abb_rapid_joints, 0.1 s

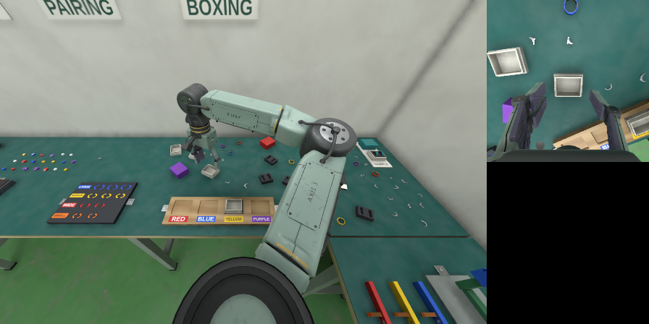R joints 38 102 -81 106 -76 95 -80, 682 135 64, 0 -1 -100, -50 -86 1, 71. Torso joints 574. Base. Head 0 45. Camera 237 0 506, 71 0 -71, 0 -100 0
MoveAbsJ [37.7,101.9,-81.5,105.8,-76.2,95.2,-80.3], vmax, fine, tool0;
g_MoveTo 71.2;
Set_torso [573.9];
Set_base [0.0,0.0,0.0];
Set_head [-0.1,45.0];

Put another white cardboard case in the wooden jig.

MoveAbsJ [37.9,101.1,-82.4,106.4,-77.2,94.4,-80.1], vmax, fine, tool0;
Set_base [-0.1,0.0,0.0];
